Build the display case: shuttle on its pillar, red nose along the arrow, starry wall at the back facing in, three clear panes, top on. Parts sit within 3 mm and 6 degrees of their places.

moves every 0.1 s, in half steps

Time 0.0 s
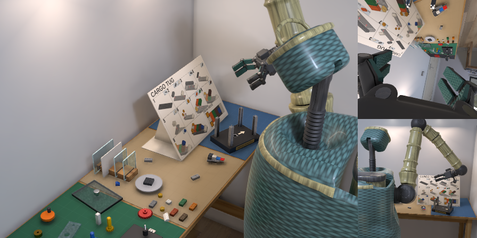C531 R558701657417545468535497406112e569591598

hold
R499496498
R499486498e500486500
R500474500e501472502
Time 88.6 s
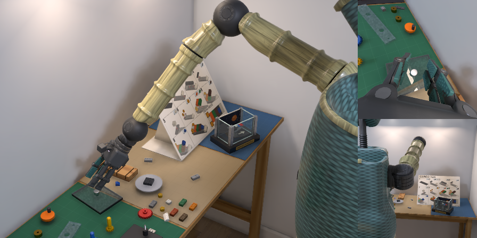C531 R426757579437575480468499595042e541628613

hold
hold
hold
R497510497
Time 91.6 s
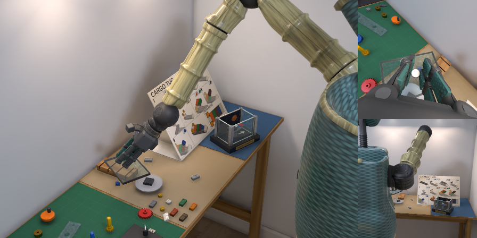C531 R453743592434575500501501600021e558605618

R595472545501534497500
R594470543501534497500
R594470543499532498500e556454508
R594470543499532498500e560460512
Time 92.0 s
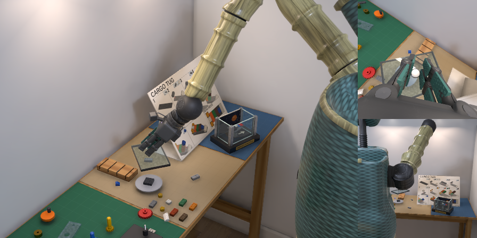C531 R473737601437576516525501597021e570594620

R595472546499534498500
R593472545499534498500
R592476548501532497500
R589480553501534497500e554472508
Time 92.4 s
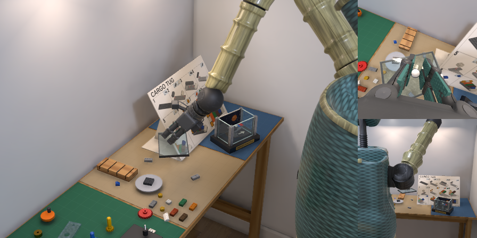C531 R494731611443576530547501588021e583586622

R584488563500534500500
R580496573500534500500
R576502577502534499500
R575502577502536499500e544500520
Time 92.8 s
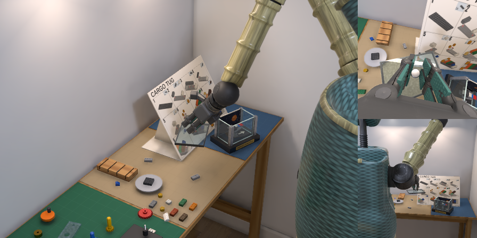C531 R511730626451576542567502574021e594583627

R576502575502536499500
R577502578503534501500
R575502579503534501500e547502519
R575502577502534499500e545502518
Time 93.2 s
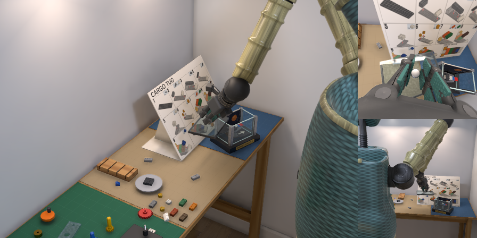C531 R526731641462576552582502557021e605584632

R575500577502536499500e541500515
R575502577502536499500e541502513
R577502578502534499500e540502511
R576502577502534499500e538502512
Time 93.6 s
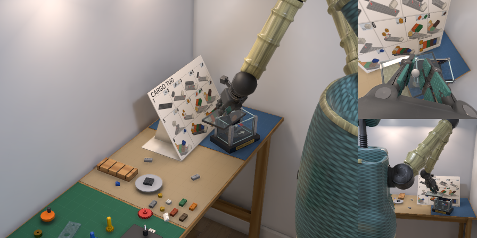C531 R544732660478576561595502532021e615584635

R567508567502530499500
R554516555502526499500
R534516535502516499500
R517516517502508499500
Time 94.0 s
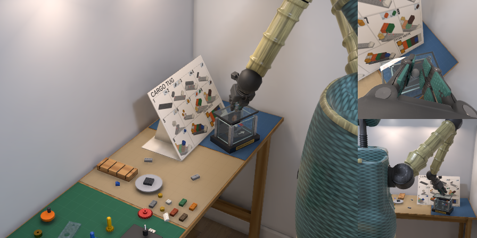C531 R556735671489576565599502514021e620587638

R505508507
R501502502500502500500
hold
hold
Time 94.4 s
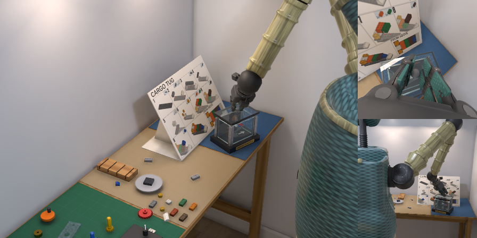C531 R557736672491575565599502512021e619588639

R499502498
R499508498
R499512498
R499514496
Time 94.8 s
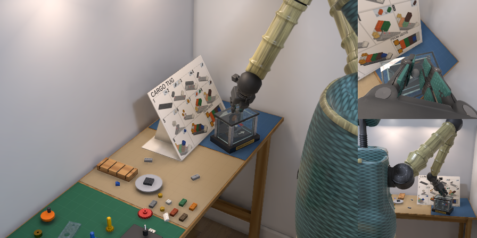C531 R557738672491575565599502512021e618589640

R501516496
R501516497
R500510500
R499506498
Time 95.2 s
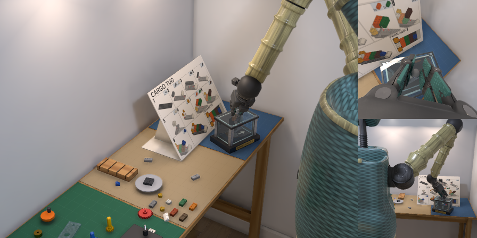C531 R557741672490575565599502512021e617592641

hold
R499504498
hold
hold
R500504500500500500521
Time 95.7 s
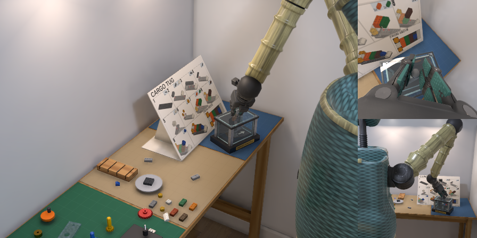C531 R557741672490575565599502512021e617592642

hold
hold
hold
R501496497
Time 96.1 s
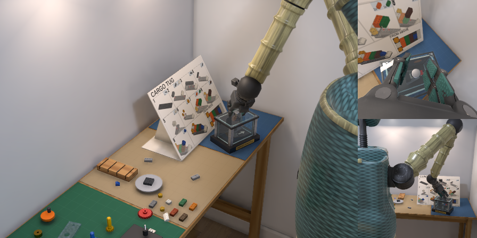C531 R556742672490575565599502512042e617592642

R501486497
R501466496500500500518e520476484
R501446491
R501430480
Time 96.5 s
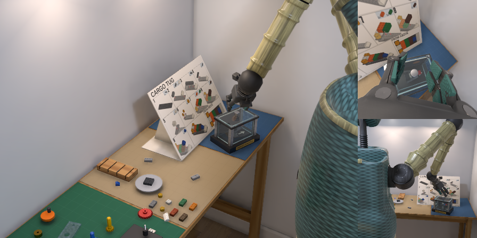C531 R557733671490575565599502513059e620587638

R503422467
R504422458e527436446
R505426456
R507440459
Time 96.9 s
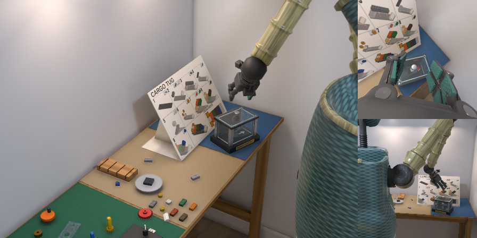C531 R558717662490575565599502513060e626574627

R504460471
R501478485
hold
hold
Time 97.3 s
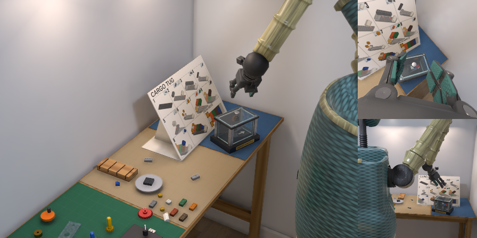C531 R559713659490575565599502513060e628569621

R500500500
hold
hold
hold
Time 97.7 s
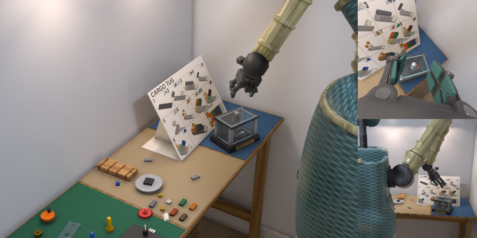C531 R559713659490575565599502513060e628569621

hold
hold
hold
hold
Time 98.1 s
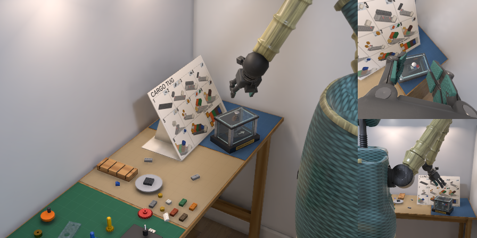C531 R559713659490575565599502513060e628569621

hold
hold
hold
hold
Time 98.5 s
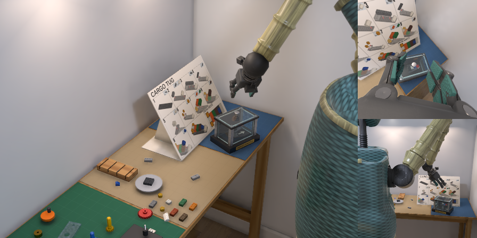C531 R559713659490575565599502513060e628569621

done
